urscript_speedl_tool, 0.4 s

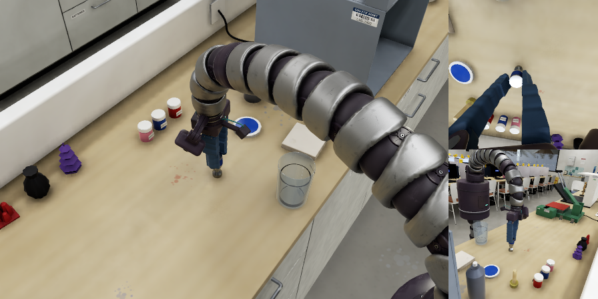R -29 929 858, 3 100 9, -36 10 -93, 33. Camera 1005, 0 72 70, 100 0 0

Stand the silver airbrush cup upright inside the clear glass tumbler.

speedl(in_tool([0.002, 0.000, -0.001, -0.01, 0.01, 0.00]), a=5)
rq_move(189)
